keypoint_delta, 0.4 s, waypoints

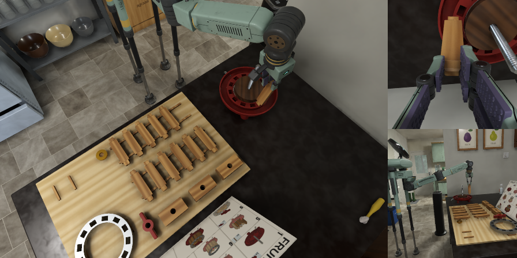R 259 570 424, 24 96 13, -50 1 87, 19. Base. Camera 1551, 0 91 41, 100 0 0

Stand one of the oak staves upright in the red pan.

R525510563524488495556488467 B500500500
